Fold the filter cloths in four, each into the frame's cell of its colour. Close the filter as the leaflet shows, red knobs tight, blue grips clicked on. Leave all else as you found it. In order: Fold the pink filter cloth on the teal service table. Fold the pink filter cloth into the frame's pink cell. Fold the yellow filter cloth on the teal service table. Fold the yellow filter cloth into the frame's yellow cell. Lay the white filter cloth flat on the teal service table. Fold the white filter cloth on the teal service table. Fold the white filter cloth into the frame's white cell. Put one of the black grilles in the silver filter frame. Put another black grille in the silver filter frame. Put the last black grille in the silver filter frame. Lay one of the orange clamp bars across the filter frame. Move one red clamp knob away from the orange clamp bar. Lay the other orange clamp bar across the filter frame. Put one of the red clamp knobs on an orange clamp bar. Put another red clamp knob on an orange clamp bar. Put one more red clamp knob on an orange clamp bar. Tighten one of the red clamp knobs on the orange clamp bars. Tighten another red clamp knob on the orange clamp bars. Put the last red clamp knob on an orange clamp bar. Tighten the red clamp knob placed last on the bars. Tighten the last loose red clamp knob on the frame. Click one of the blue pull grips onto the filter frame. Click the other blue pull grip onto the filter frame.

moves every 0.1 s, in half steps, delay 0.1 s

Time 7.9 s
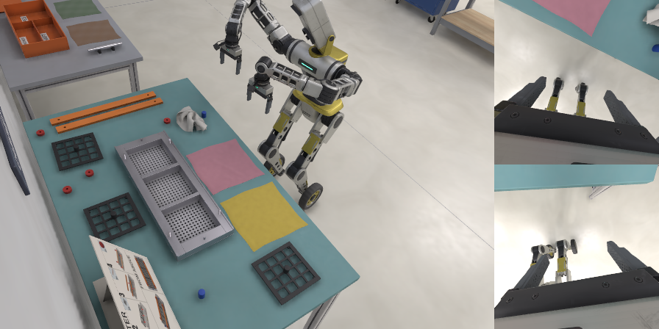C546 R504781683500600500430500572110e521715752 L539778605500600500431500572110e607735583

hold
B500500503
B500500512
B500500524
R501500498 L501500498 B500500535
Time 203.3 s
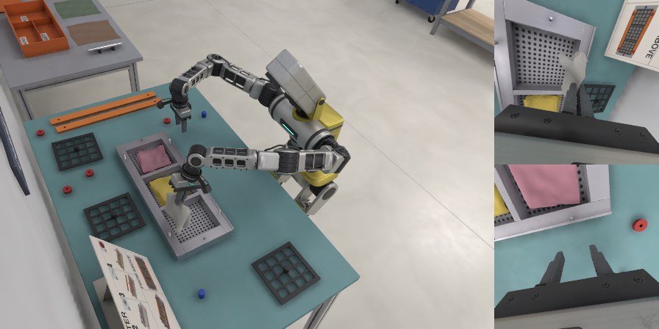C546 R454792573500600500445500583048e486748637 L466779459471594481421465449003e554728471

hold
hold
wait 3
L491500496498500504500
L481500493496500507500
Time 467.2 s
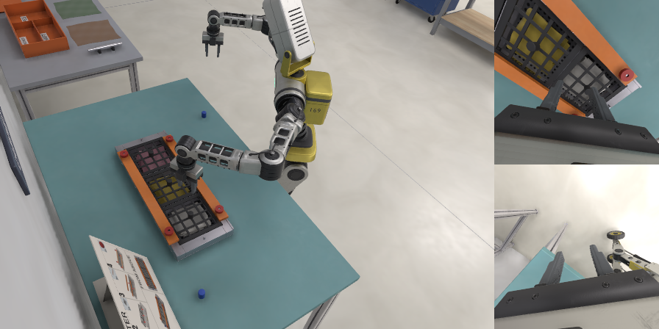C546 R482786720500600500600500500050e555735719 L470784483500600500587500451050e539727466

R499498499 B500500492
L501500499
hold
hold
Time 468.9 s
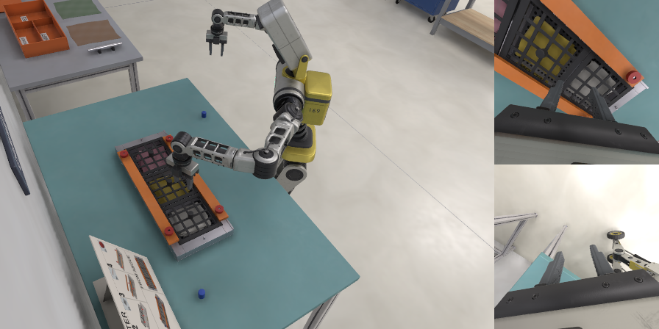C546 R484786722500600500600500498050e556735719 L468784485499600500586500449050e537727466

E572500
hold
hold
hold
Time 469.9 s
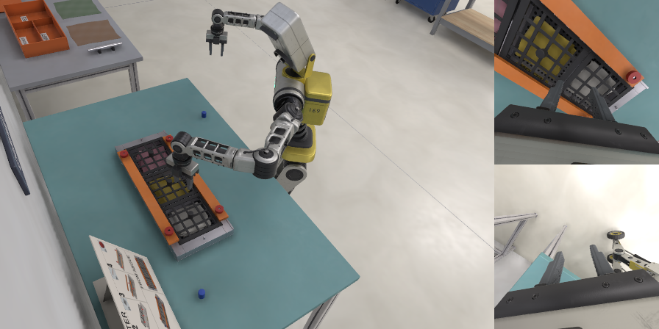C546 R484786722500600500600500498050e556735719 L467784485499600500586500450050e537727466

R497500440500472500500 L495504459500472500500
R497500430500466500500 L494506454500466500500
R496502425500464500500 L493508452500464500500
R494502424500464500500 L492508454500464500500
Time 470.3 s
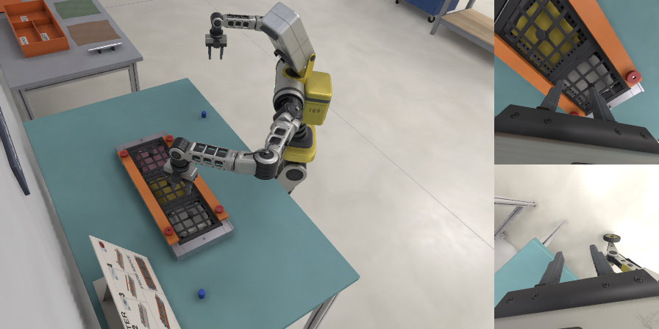C546 R484786709500600500598500521050e554735719 L466785476500600500596500470050e538728466

R494502424498464499500 L492508454500464500500
R495502426498464499497 L492508457500462500500
R494504424500464500500 L492510460500462500500
R494504424500464500500e468498489 L492510460498464499500
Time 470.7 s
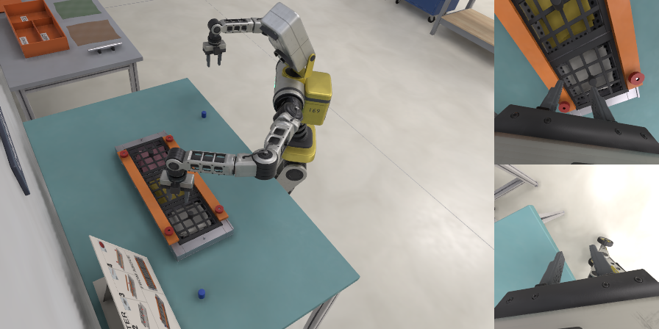C546 R482787692500600500589500546047e549736717 L465787467500600501600500498050e537728466

R494504424500464500500e465496487 L494510461498464499500
R491504424498464499500e462498484 L492510464499464502500
R493506422498464499500 L493512465500464500500
R493504422499464502500 L494512468500464500500
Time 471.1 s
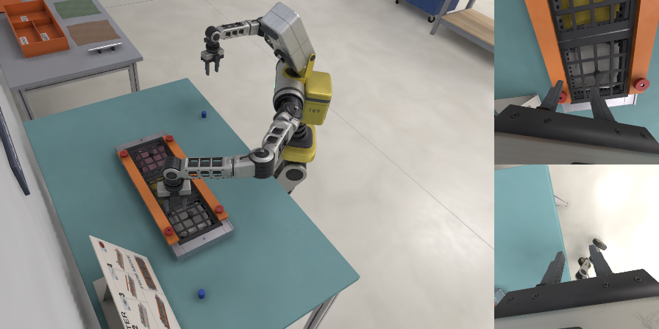C546 R481788676500600500573499569047e540736713 L463789458500600500597500525050e534728467

R493506422499464502500 L493512470500464500500
R493508422500464500500 L494512471500464500500
R491514421500464500500 L493512472500464500500
R491522421498466499497 L492514474500466500500
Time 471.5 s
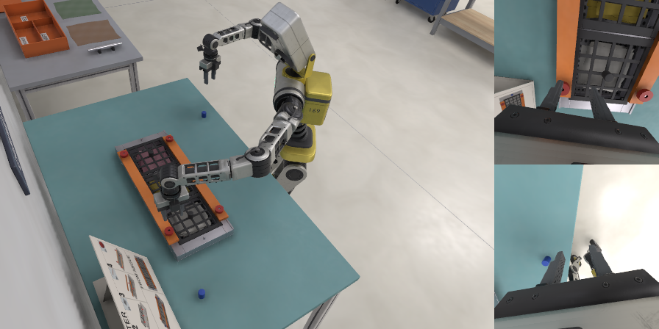C546 R479789658500600500551500586047e530737707 L462792452500600500586500551050e531728469

R491530421498466499497e449510458 L492514477499466502500
R491536421500466500500e452508457 L494514478497466500500
R491540421500466500500 L495516479498466499500
R490540423499468502500 L494518481500468500500
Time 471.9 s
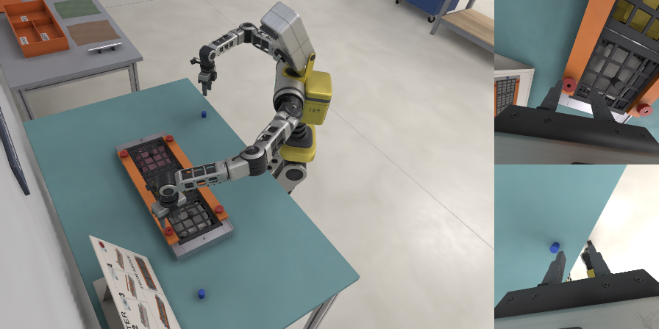C546 R477796641500600500528500596044e519740697 L460795447500600500570500571050e527729471

R492532440499474502500 L495514486500476500500
R496522462500484500500 L497508490500484500500
R499512482500492500500 L498502496500492500500
hold
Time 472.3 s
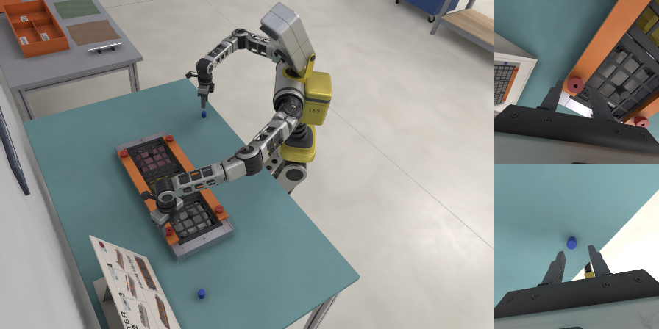C546 R476803630500600500511500599044e514743690 L459798444500600500557500582050e524730472

hold
hold
L500504500500484500500
L500508500500470500500e500496503
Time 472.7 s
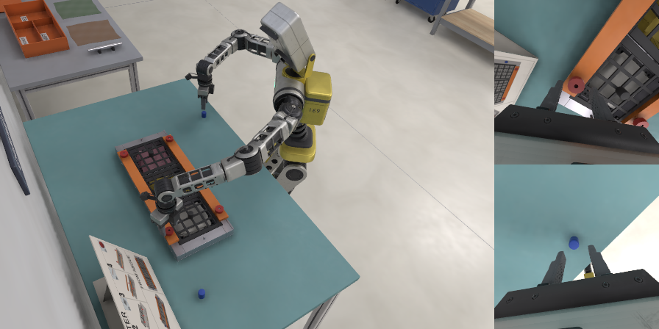C546 R476803630500600500511500599044e514743690 L459798444500600500553500585050e524731472

L502510501500464500500e499494502
L500510500500464500500
L500510500500464500500
L500510500500464500500
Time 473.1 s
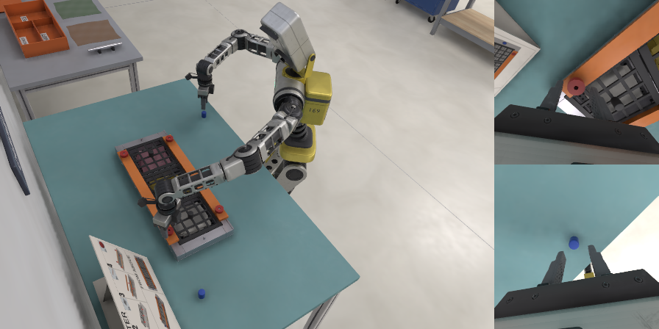C546 R476803630500600500511500599044e514743690 L459800444500600500529500596050e524730473

L500510500500464500500
L500510500500464500500
L500510500500464500500
L500510500500468500500
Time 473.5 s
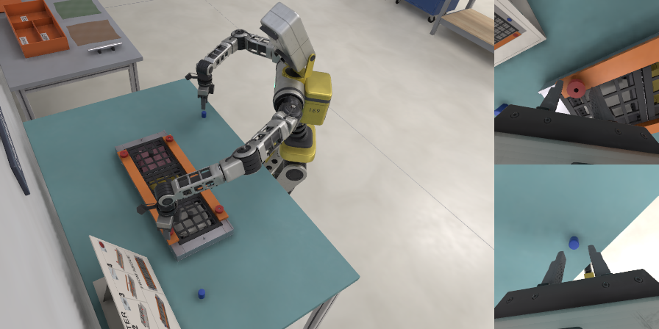C546 R476803630500600500511500599044e514743690 L459802444500600500502500600050e523731473

L500506500500480500500
hold
hold
L500500500500500500470
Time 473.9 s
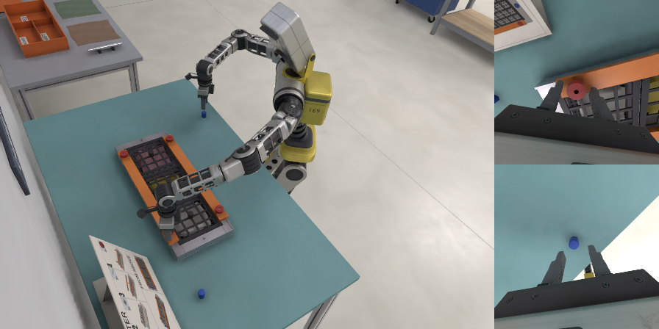C546 R476803630500600500511500599044e514743690 L459803444500600500493500600050e523731473

hold
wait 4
L502502501
L502504501
hold
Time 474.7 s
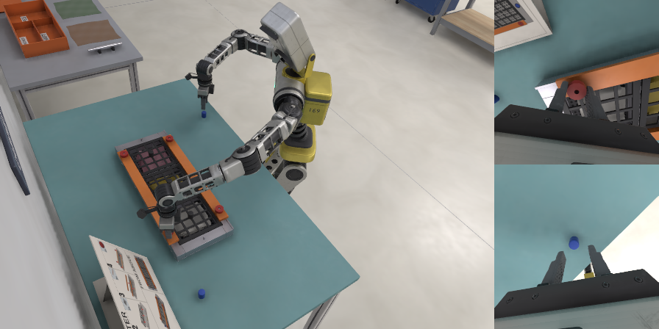C546 R476803630500600500511500599044e514743690 L459803444500600500493500600033e523731473

hold
L500504503500546500500
L500504503500592500500
L500504503500610500500
L500504503500612500500
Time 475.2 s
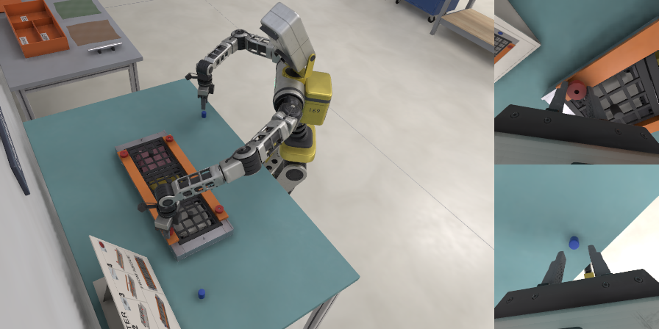C546 R476803630500600500511500599044e514743690 L459803444500600500544500590033e523732473

L500504503500612500500
L500504503500612500500
L500504503500612500500
L502504504500612500500
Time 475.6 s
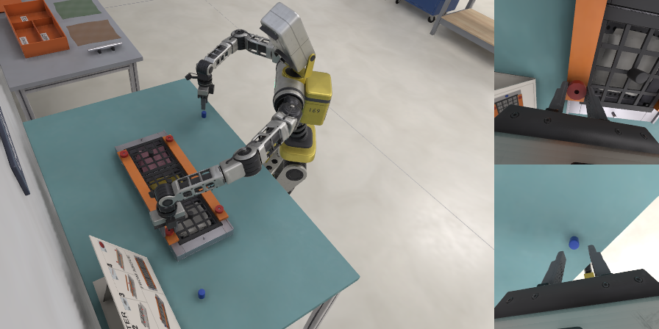C546 R476803630500600500511500599044e514743690 L459803444500600500596500529033e524733472

Re500502500 L502504504501612498500e500498500
L502504504501612498500
L502504504501612498500
L502504504501612498500
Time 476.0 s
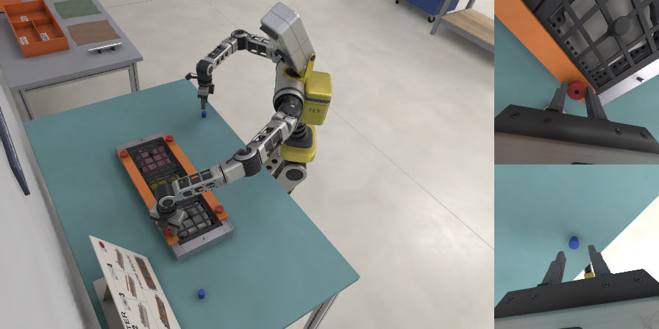C546 R476803630500600500511500599044e514743690 L459803444500600499586500450033e524733472

L503504502501612498500
L503504502501612498500
L503504502501612498500
L503504502501612498500
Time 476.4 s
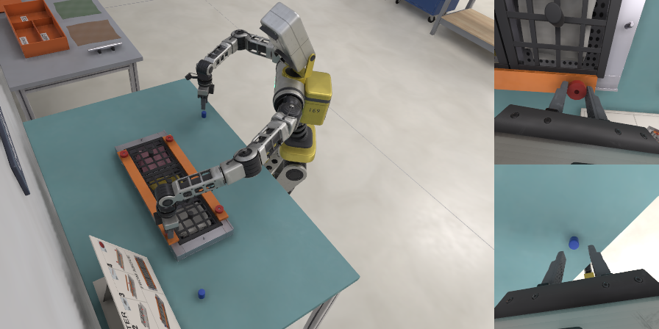C546 R476803630500600500511500599044e514743690 L459803444499600500522500402033e524734472

L503502502501610498500e501498498
L503502502500610497500
L503502502500612497500
R500500500 L504502501500612500500
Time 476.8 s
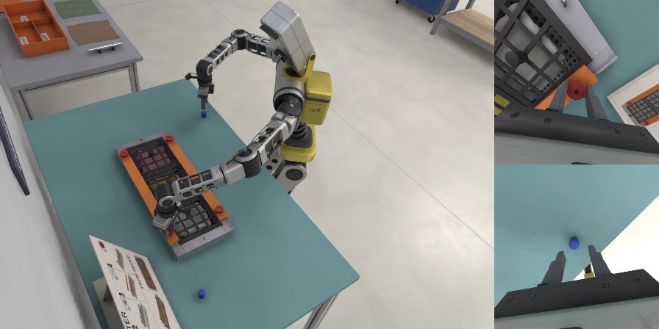C546 R476803630500600500511500599044e514743690 L459803444500600500444500417033e524734472

L504502501500612500500
L504502501500612500500
L503502500498612499500
L503502500498612499500
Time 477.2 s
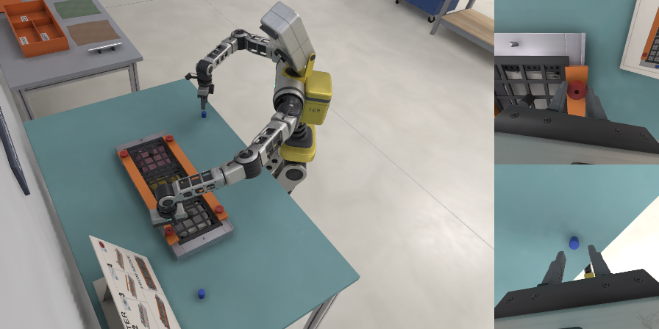C546 R476803630500600500511500599044e514743690 L459803444500600500401500485033e525735472

Re498500499 L503502500500612500500e499496502
L503502500501610498500
L502502501500610500500
L502502501500602500500
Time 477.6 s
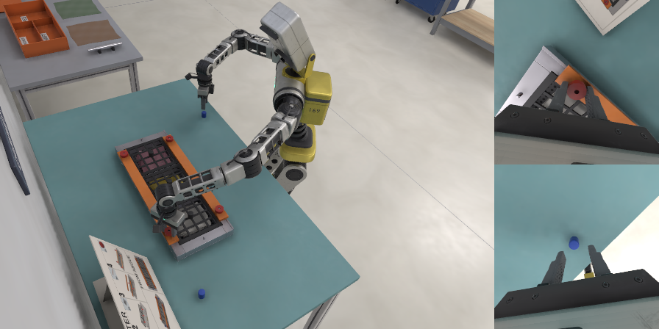C546 R476803630500600500511500599044e514743690 L459804444499600500422499563033e525734472

L502502501501564498500
L502502501500524500500
hold
hold
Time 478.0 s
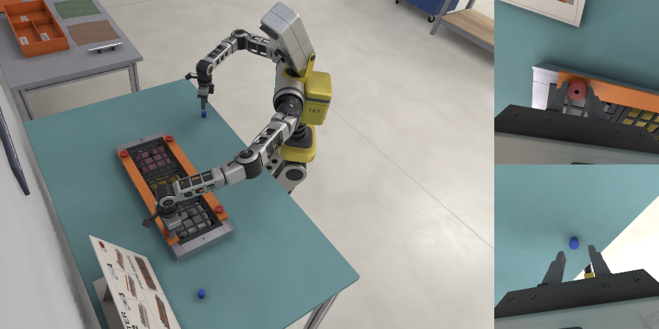C546 R476803630500600500511500599044e514743690 L459804444499600500443500582033e525735472

L502502501501500498513
hold
hold
hold
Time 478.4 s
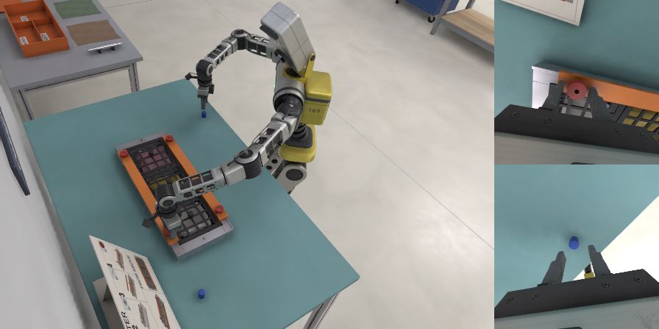C546 R476803630500600500511500599044e514743690 L460804444500600501444500583046e525735472

L498500499500492500500
L498500499498456499500
L500500500498416499500
L500500500500398500500
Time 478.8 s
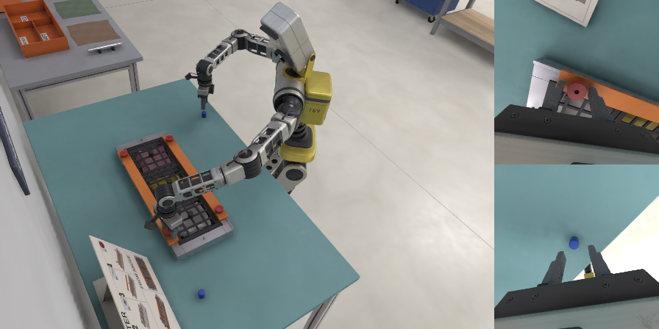C546 R476803630500600500511500599044e514743690 L460804444501600500420501561046e524735472

L500500500499396502500
L500500500499396502500
L500498500500394500500e498494499
L500498500500394500500
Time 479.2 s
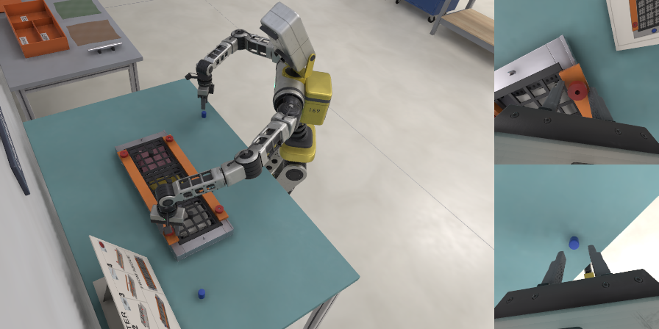C546 R476802630500600500511500599044e514743690 L460804444500600500401500487046e525734472

L500500500500396500500
L500502500500396500500
L500500500500394500500
L500500500500394500500
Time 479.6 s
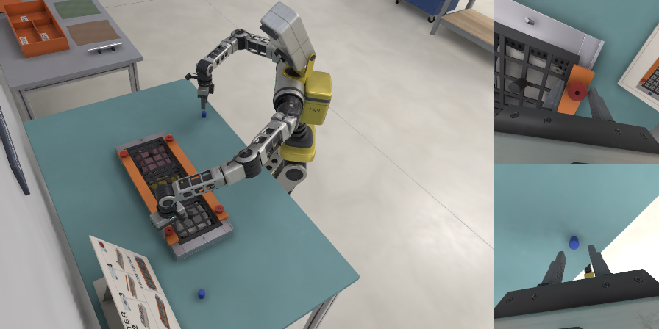C546 R476803630500600500511500599044e514743690 L459804444500600500439500421046e524734472

Re498500499 L500500500500396500500e500492500
L500500500500396500500
L500498500500394500500
L500500500500394500500
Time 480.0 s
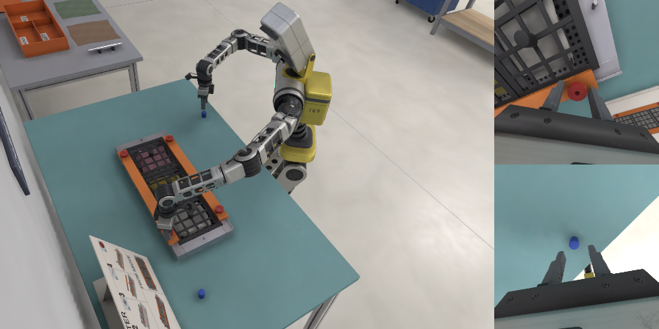C546 R476803630500600500511500599044e514743690 L459804444500600500513500401046e524733472

L501502498500396500500
L500500500498396499500
L500500500498394499500
L500500500500394500500
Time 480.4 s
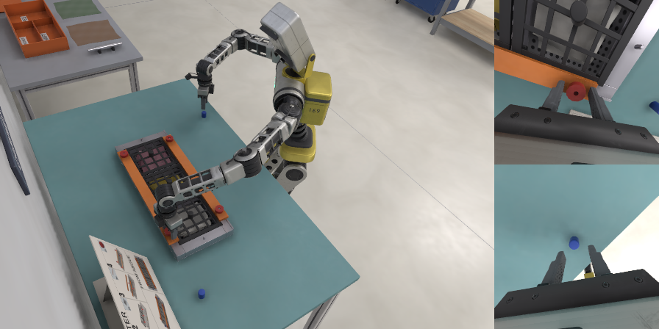C546 R476803630500600500511500599044e514743690 L460804444500600500580500439046e524733472

L500500500500396500500
Re500502500 L500500500500396500500e499492502
L500500500500396500500
L500500500500394500500
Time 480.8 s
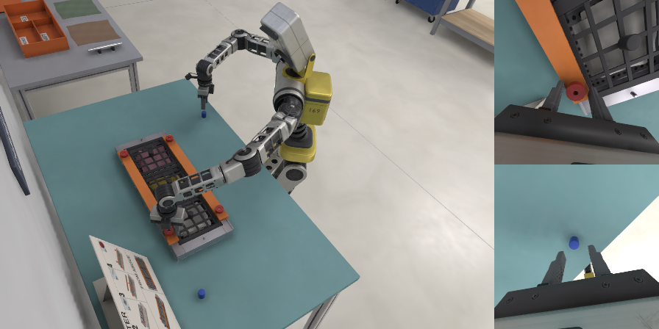C546 R476803630500600500511500599044e514743690 L460804444500600500599500513046e524732472

L500500500500394500500
L500500500500396500500
L500500500500396500500
L500500500500394500500
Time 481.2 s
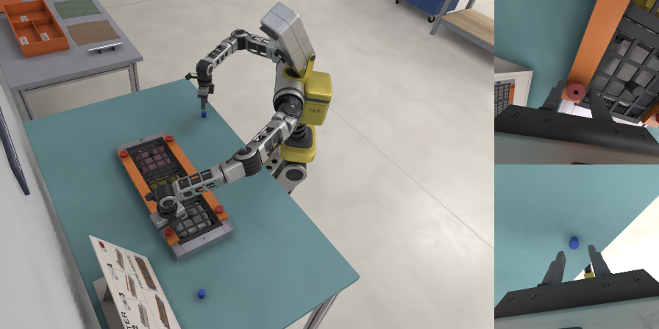C546 R476803630500600500511500599044e514743690 L459804444500600500561500579046e524732472

L500500500500402500500
L500500500500438500500
hold
hold
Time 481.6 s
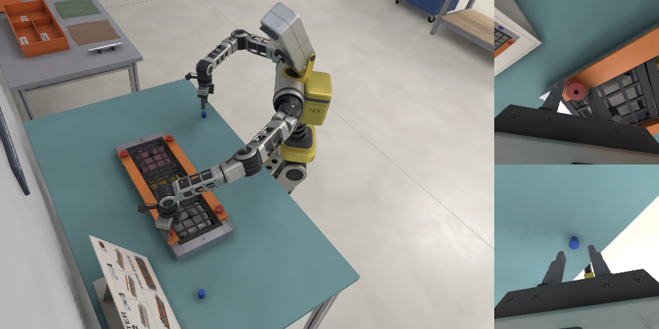C546 R476803630500600500511500599044e514743690 L459804444500600500518500598046e524732472

hold
L500500500500500500474
hold
hold
hold
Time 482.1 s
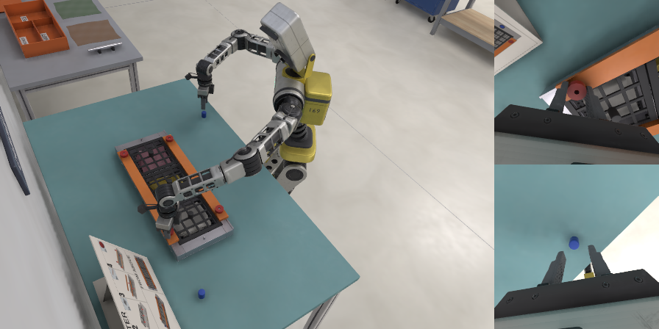C546 R476803630500600500511500599044e514743690 L459804444500600500518500598032e524732472

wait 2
L500500503501544498500e496494505
L500500503501588498500
L500500503500604500500
L500500503500606500500
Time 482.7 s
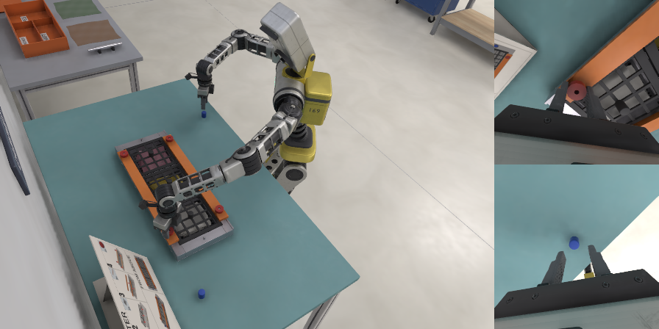C546 R476803629500600500511500599044e514743690 L459804444500600500555500583032e524732472

L500500503501608498500
L500500503500608500500
L500500503500606500500
L502500504500606500500
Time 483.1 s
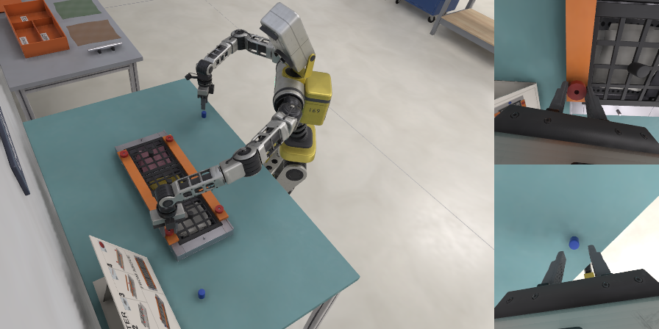C546 R476803629500600500511500599044e514743690 L459804444500600500598500520032e524733472

L502500504500606500500
L502500504500606500500
L502500504500608500500
Re500500500 L503500502500608500500e500496500
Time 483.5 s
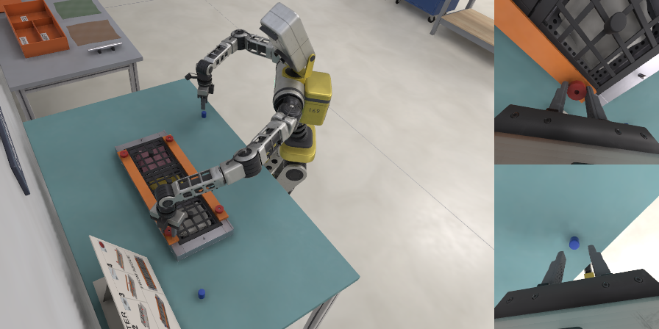C546 R476803629500600500511500599044e514743690 L459804444500600500583500445032e524734472

L503500502500606500500
L503500502500606500500
L503500502500606500500
L503498502500606500500
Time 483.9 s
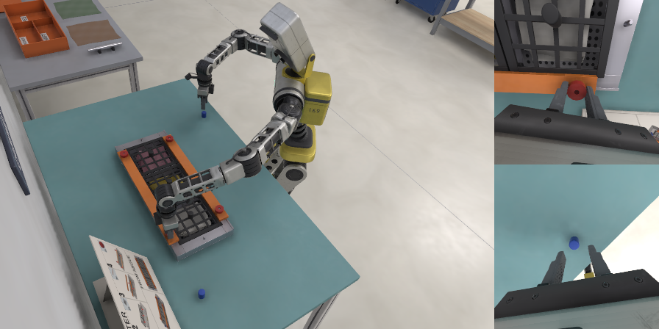C546 R476803629500600500511500599044e514743690 L459804444500600500520500402032e524734472

L503498502500606500500
L503498502500606500500
L504498501500606500500
L504498501500608500500
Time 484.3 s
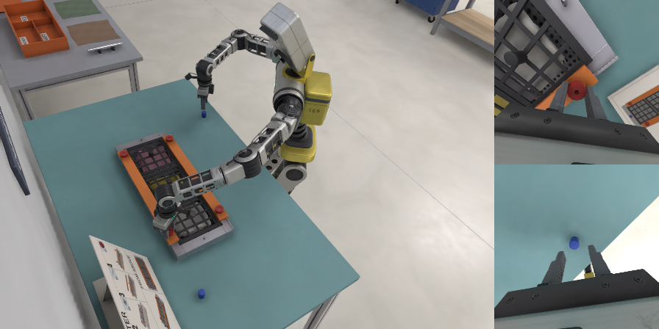C546 R476803629500600500511500599044e514743690 L459804444500600500445500417032e524734472

L503498500500608500500
L503498500500606500500e498496499
L503498500500606500500
L503498500500606500500
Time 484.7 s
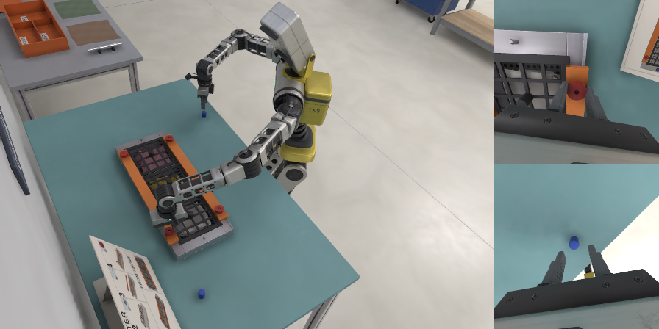C546 R476802630500600500511500599044e514742690 L459804444500600500402500481032e524734472

L503498500500606500500
L503498500500606500500
L502498501500604500500
L502498501500598500500
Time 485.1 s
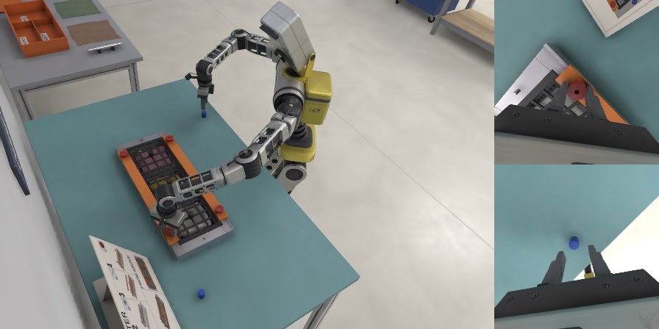C546 R476803630500600500511500599044e514742690 L459804444500600500417500556032e525735472

L500498500500562500500
L500498500500522500500
hold
hold
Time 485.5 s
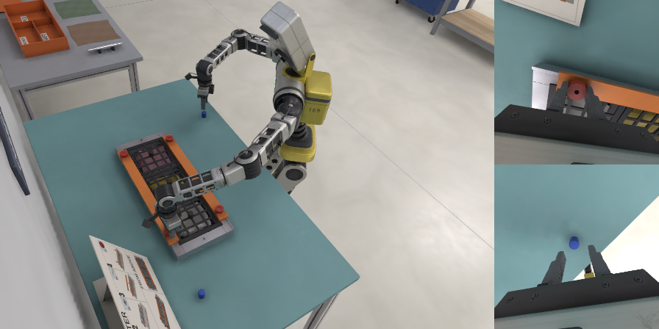C546 R476803630500600500511500599044e514742690 L459804444500600500443500582032e525735472

hold
hold
L502496501
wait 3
L500496500500500500514
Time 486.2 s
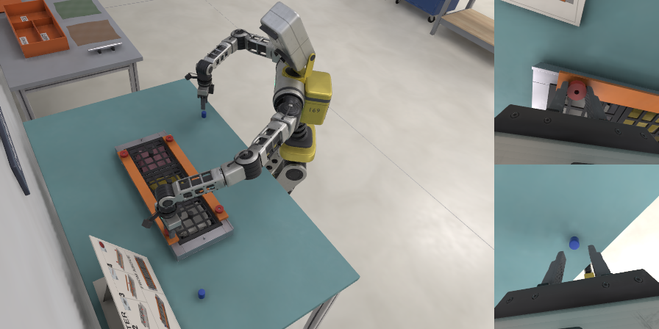C546 R476803629500600500511500599044e514742690 L459804444500600500443500582032e525735472

hold
hold
hold
L500500500500476500500
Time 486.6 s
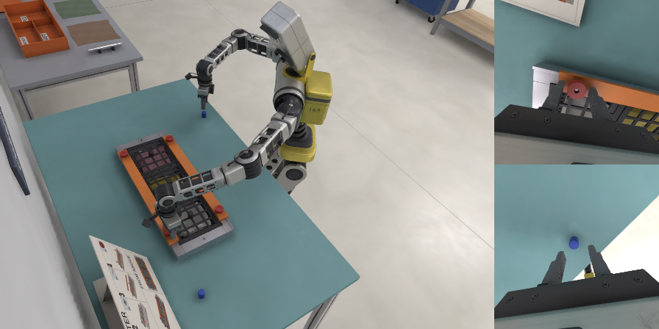C546 R476803630500600500511500599044e514742690 L459803444500600500443500582046e525735472

L502500501500432500500
Re498500499 L502500501500400500500e499492502
L500500500500392500500
L497500500500390500500
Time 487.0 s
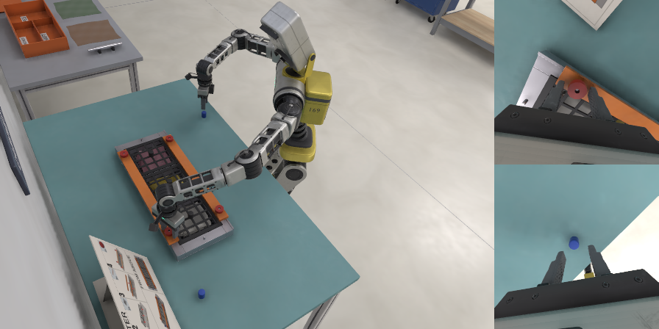C546 R476803630500600500511500599044e514742690 L460804444500600500409500542046e525734472

L500500500500390500500
L500500500500390500500
L500500500500390500500
L500500500500390500500
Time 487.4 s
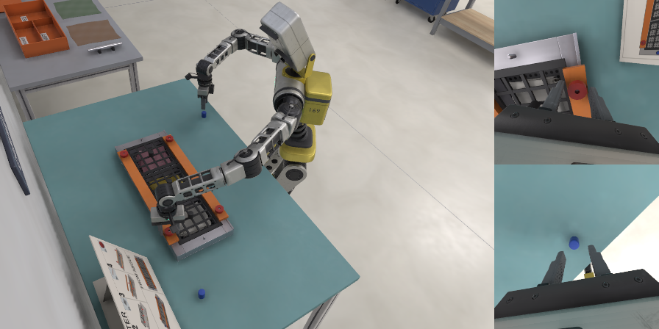C546 R476803630500600500511500599044e514742690 L459803444500600500408500462046e524734472

L500500500500390500500
L501500498500390500500
Re498500499 L500500500500390500500e500492500
L500500500500390500500
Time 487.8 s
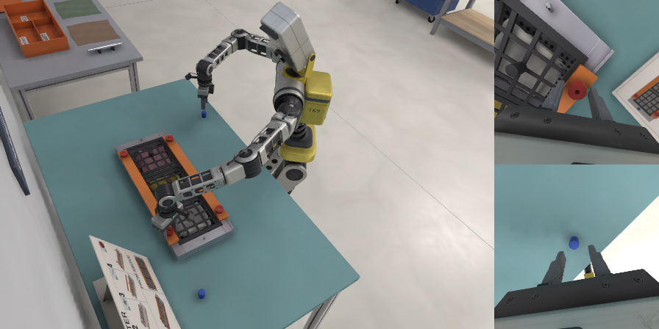C546 R476803630500600500511500599044e514742690 L460804444500600500465500406046e524734472

L500500500500390500500
L500500500500390500500
L500500500498390499500
L500500500498390499500
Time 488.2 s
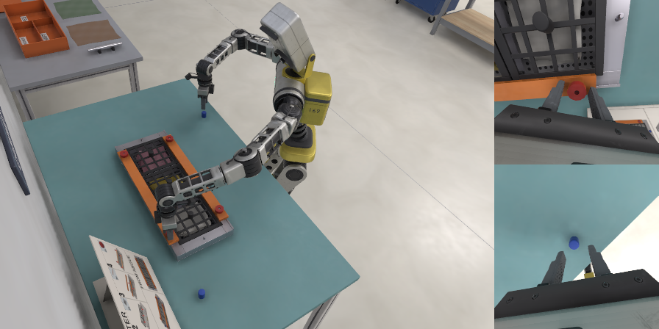C546 R476803630500600500511500599044e514742690 L459803444500600500545500411046e524733472

L500500500500390500500
L501500498500390500500
L501500498500390500500e499494502
L500500500500390500500
